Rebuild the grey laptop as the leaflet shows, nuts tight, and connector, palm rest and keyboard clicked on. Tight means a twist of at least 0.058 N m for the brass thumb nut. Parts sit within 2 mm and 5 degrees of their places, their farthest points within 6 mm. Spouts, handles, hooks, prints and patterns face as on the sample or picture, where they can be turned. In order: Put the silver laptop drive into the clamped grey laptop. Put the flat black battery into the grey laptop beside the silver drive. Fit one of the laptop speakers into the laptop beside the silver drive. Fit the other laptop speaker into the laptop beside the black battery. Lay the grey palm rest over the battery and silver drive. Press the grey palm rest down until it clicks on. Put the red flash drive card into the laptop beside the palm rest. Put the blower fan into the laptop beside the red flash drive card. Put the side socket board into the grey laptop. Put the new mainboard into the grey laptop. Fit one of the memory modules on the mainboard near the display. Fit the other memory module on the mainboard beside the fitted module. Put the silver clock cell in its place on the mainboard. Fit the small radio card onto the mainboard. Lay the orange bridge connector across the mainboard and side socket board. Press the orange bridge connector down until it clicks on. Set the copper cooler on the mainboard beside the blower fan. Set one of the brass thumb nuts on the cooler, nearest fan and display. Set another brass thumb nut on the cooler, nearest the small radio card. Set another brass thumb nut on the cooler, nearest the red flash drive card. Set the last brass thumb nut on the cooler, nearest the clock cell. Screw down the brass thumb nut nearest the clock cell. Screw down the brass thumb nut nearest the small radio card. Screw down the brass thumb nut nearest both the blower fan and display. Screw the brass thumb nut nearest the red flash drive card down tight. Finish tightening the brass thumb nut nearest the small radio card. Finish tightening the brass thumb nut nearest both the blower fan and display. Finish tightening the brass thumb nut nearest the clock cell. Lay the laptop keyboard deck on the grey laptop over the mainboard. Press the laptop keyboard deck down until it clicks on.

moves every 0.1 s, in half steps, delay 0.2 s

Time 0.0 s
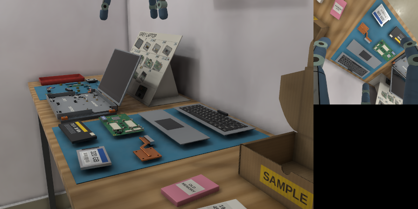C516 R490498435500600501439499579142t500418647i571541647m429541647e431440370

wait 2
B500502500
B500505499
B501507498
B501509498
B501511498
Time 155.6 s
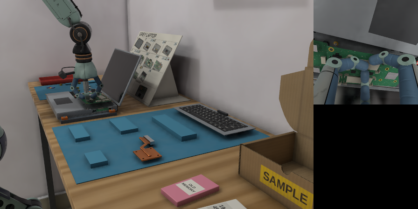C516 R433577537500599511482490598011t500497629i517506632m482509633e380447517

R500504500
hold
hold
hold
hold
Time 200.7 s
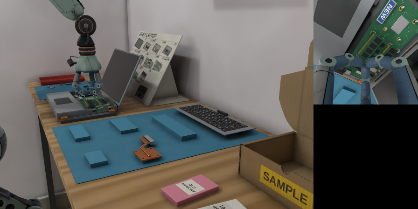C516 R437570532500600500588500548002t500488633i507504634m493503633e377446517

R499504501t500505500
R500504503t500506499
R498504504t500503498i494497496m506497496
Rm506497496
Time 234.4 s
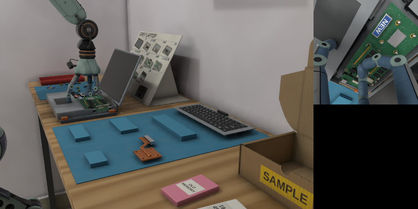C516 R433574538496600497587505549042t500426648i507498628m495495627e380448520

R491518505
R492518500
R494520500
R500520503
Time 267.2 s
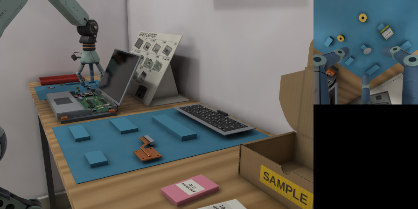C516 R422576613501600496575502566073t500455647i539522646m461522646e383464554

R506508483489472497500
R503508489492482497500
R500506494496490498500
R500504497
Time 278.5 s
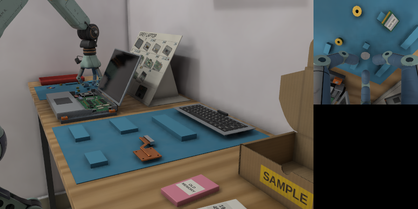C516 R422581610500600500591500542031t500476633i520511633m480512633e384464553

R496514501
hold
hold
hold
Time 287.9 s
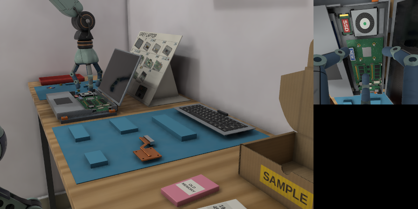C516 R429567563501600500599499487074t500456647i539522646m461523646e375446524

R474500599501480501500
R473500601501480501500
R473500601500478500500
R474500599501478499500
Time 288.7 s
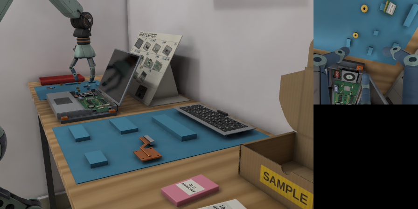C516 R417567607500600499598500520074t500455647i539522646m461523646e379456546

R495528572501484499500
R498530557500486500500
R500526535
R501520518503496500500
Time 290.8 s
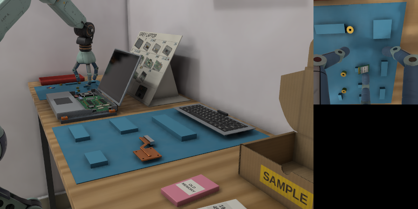C516 R411577637495599513599507488074t500455647i539522646m461523646e381469562

R500506500
R500508500
R499510499501500501500
R499510499
R500498500500500500500
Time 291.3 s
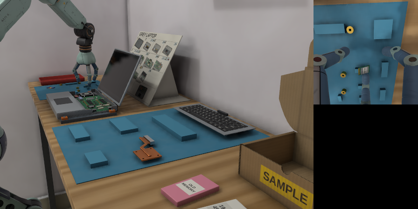C516 R411578637495599513599507488074t500455647i539522646m461523646e381470562

hold
hold
hold
hold
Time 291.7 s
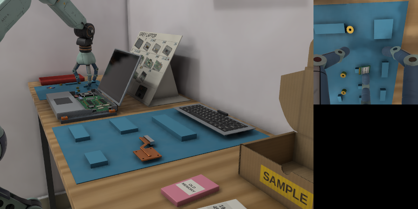C516 R411578637495599513599507488074t500455647i539522646m461523646e381470562

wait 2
R501502507
R501502516
R502502520m500499501
R502500520
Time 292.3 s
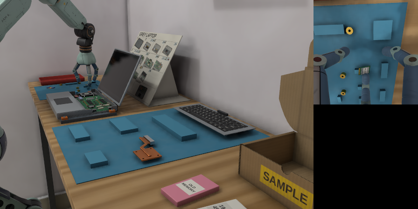C516 R411578638495599513599507488074t500455647i539522646m461523646e381471563

R502500520
R501500518
R500500511m501500499
hold
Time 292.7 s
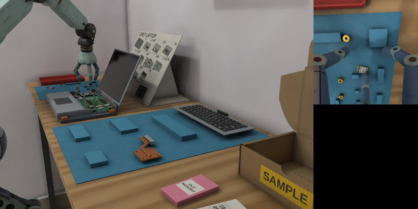C516 R411578642495599513599507488074t500455647i539522646m461522647e382474565

hold
R501496499m500501500
R501492499
R504490496499494499500
R505492493497488500500t500505495i495497495m506497493
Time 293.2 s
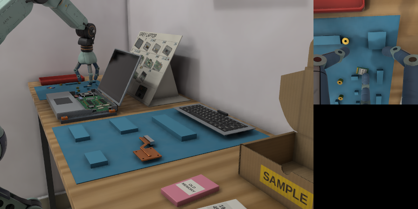C516 R411578643495599513599507488074t500455647i539522646m461522646e382473565

R506494489496484498500t500510492i490494488m510494487
R509496486494480497500t500512487i489494487m510494487
R509498483494474497500t500511490i490495491m509494492
R511502482494472497500t500507494i497498496m503498497
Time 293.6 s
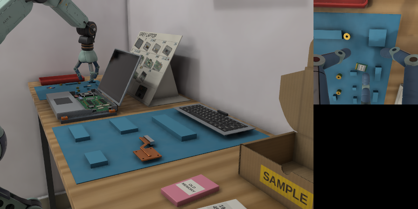C516 R412576641495599510600506498056t500463641i531518638m470518637e382473565

R509502481493474495500i496498499m504498499
R509502481493474495500t500503500i497498500m503499500
R511502482495474494500t500495505i496498499m504498499
R509504483496474496500t500495502i499499500m501499500
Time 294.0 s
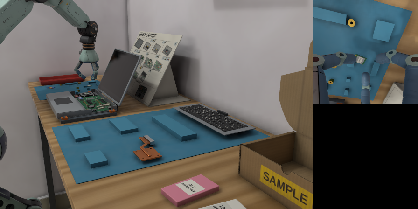C516 R415576636496600505598503518040t500472633i524514632m476514632e382473564

R508506485496478496500t500502498
R506508489496484496500
R505508493497490497500
R502506496499494499500
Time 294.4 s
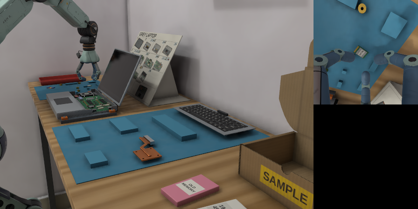C516 R417577633499600501594500535038t500471634i523513632m478513632e382473564

hold
hold
hold
R496504501500506500500
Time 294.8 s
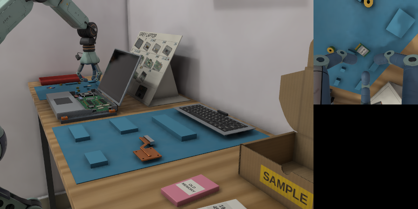C516 R417579632500600500592500539036t500474632i523513632m478513632e382473564

R491508502500514500500
R486514502500518500500
R481520503500522500500
R484522504500518500500
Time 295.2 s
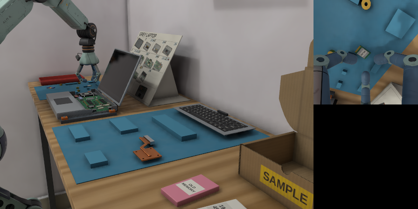C516 R415580632500600500595500531036t500474632i523513632m478513632e382473565

R491518502500512500500
R496512501
R499508499
R500504500
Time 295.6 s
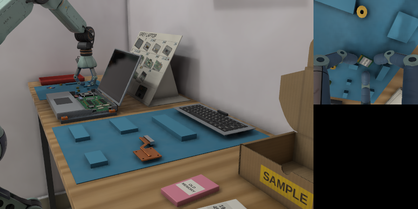C516 R413584633500600500598500521036t500474632i523513632m478513632e382474566

hold
hold
R500500500500502500500
hold
hold
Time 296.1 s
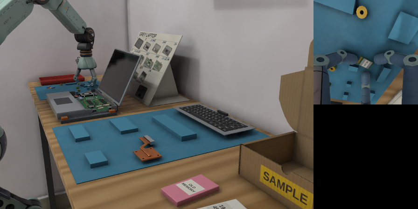C516 R413585633500600500598500521036t500474632i523513632m478513632e382475566

hold
R500502500
hold
R500502500
Rt500505500i496498500m504498500
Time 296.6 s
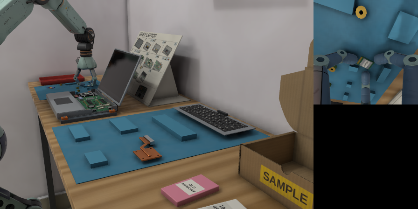C516 R413585633500600500598500520036t500474632i523513632m478513632e382475566

hold
Ri496498500
Rt500503500i496498500m504498500
Rt500503500i496498500m504498500
Rt500503500i496498500m504498500
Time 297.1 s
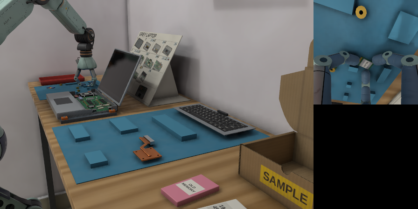C516 R413585633500600500598500520027t500478632i519511632m481511632e382475566

R500502500t500499499i499499499m501499499
Rt500500499i497498498m503499498
hold
hold
R499498499
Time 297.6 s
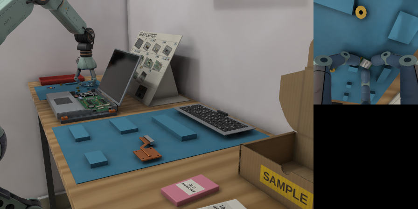C516 R413585633500600500598500520025t500479632i518510632m482510633e382475566

R500492497
R500478489500498500500
R501464477
R500452459500496500500
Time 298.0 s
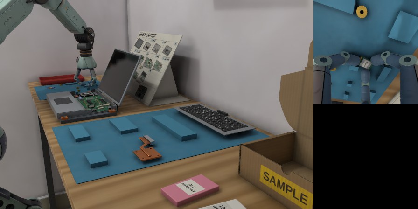C516 R413583632500600500598500521024t500479632i518509632m483509632e381473565

R503448441501496499500t500502500i497499499m503499499
R504462442500496497500i498499499
R504486469t500504500i497499501m503498501
Rt500504500i497499501
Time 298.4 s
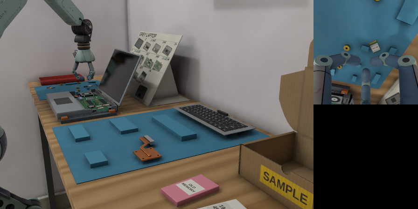C516 R413573621502600501597498524019t500481632i515508631m486509631e379463555

R501500501499500501500t500504500i497499501m503498501
Rt500504501i496498501m504498501
Rt500504500i496498500m504497500
R500500500t500504500i496497500m504497500
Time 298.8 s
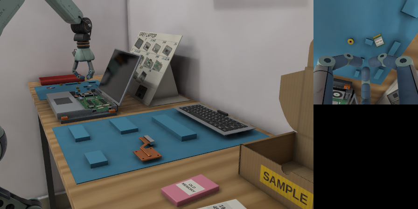C516 R414573620501600500597499524011t500486632i511507633m489507633e379463555

Rt500505500i496497500m505497500
Rt500504500i496497500
R500500500500502500500t500504500i496498500m504498500
Rt500501500i501501499m499501499
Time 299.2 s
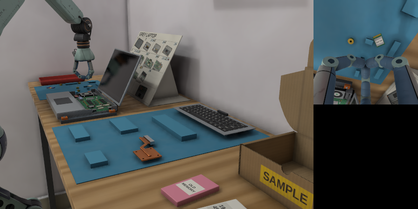C516 R414573620501600500597499524001t500491633i507504633m493504633e379463555

R500500503500506500500t500487500i512508499m487507499
R501500504500510500500t500476500i522513501m477513501
R501502504500512500500t500475508i529517514m470517514
R501502507500514500500t500476514i521512513m479512513
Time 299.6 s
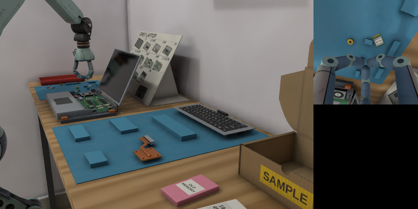C516 R414573621501600500598499519024t500479633i517510633m483510634e379463555

R501500507500516500500t500484511i513507508m488507508
R501500507500516500500i505502502
R503502506500516500500t500498501i502501501
R501502504500516500500
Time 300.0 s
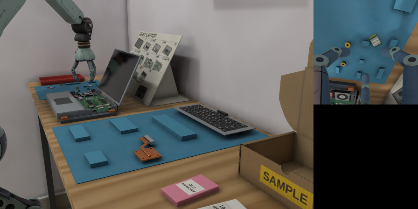C516 R414573622501600500600499508072t500455647i538522646m462522646e380464556

R500502506500518500500
R501502507500516500500
R501500507500516500500
R503500506500516500500
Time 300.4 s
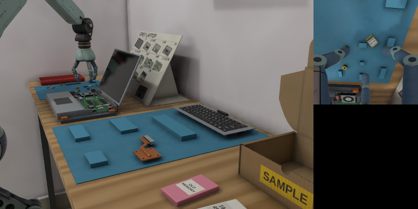C516 R414574623501600500600499495073t500455647i539522647m462522646e380465557

R503502506500516500500
R501502507501516501500
R501502507501516501500
R503502506500516500500
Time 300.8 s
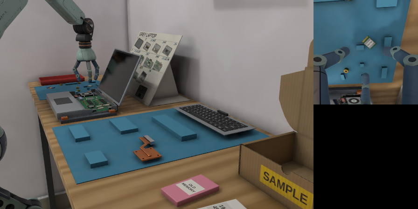C516 R415574625500600500599500483073t500455647i539522647m462522646e380466558

R500502506500516500500
R500502506500516500500
R501504504500514500500
R501506504500510500500
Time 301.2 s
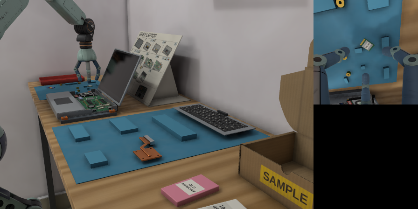C516 R415574626500600500596500471073t500455647i539522647m462522646e381467559

R501506504500508500500
R500504503
R500504500
R500502500
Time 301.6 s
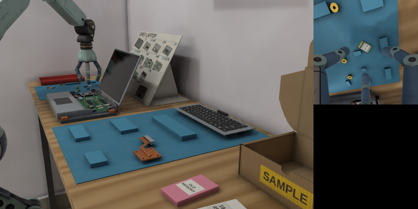C516 R415575627500600500594500465073t500455647i539522647m462522646e381468560

hold
hold
R508504503497500494500
R517506506496500487500
R518508508495500486500
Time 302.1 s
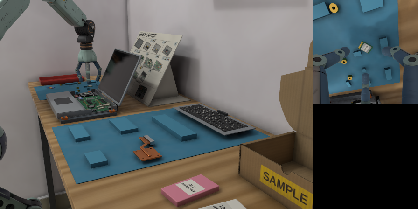C516 R415576627500600500594499465073t500455647i539522647m462522646e381469561

R519510509495500486500
R515510508498500489500
R510508505498500491500
R504504502
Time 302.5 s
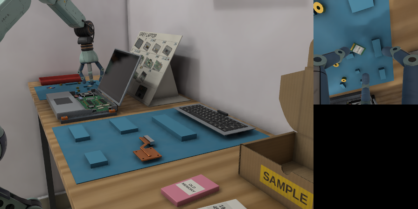C516 R420578629511599496593489465073t500455647i539523647m462522646e381471563

hold
hold
hold
R500504500
R500508500
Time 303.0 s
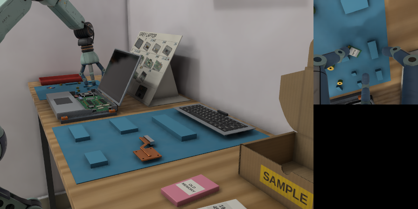C516 R421579629513599495593486465073t500455647i539523647m462522646e381472564

R501510499
R503510500
R500500500
hold
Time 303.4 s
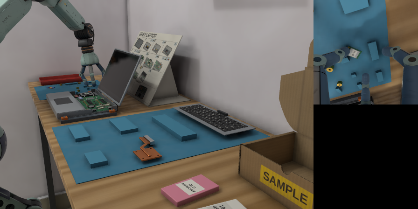C516 R421580629513599495593486465073t500455646i539522647m462522646e381472564

hold
hold
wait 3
R501500507
R502502514t500499500
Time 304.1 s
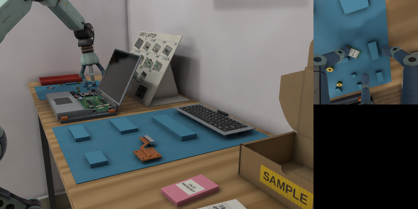C516 R421580629513599495593486465073t500455647i539523647m462522646e381472564

R502502517
R502502514t500499500
R502502517
R502502517
